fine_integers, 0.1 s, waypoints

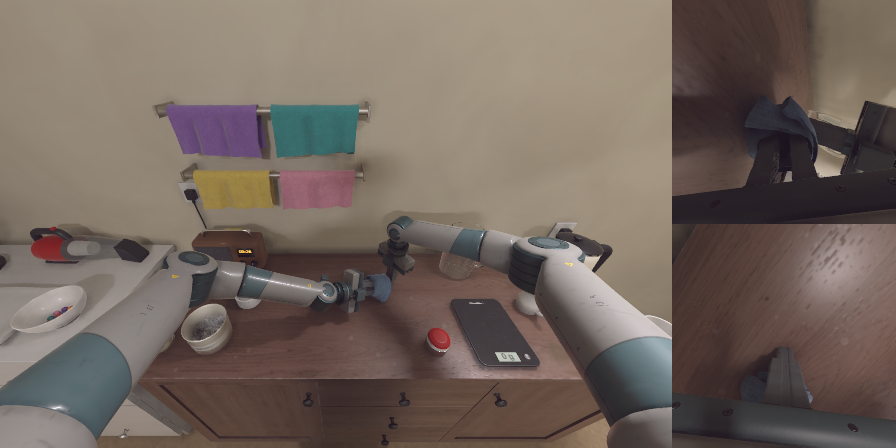R 711 -204 123, 0 1 -100, -85 -53 0, 0. L 681 -159 151, 49 -77 -41, 49 -14 86, 14. Base. Head 0 35. Camera 144 -1 801, 82 0 -58, 0 -100 0
71065,-20421,12320,-27467,15145,26,0,68115,-15949,15126,17872,8769,1421,1352,0,0,0,3,6097

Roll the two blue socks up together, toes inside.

70944,-20438,11775,-27522,15114,24,353,67987,-15596,15319,17851,8757,1401,1591,75,-74,2,-15,6096
